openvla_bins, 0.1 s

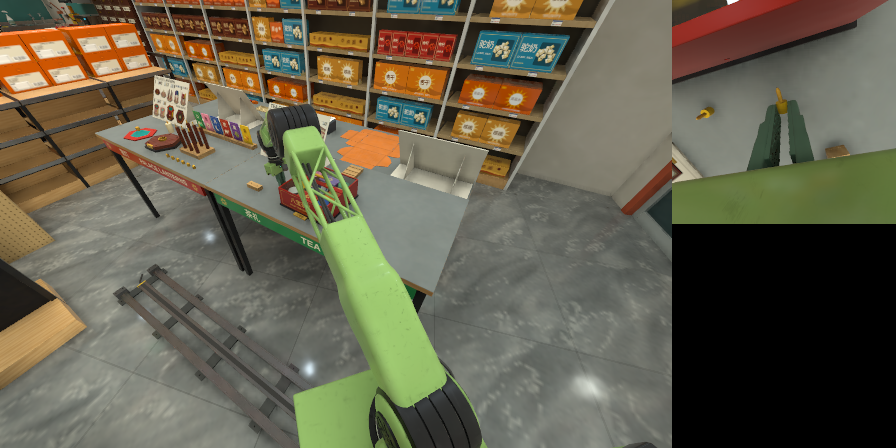R -262 -185 1240, 12 78 62, -58 56 -59, 11. Base. Head -16 43. Camera 745, 0 -73 -69

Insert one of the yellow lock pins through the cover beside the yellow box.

138 125 132 128 127 127 19 128 128 128 128 128
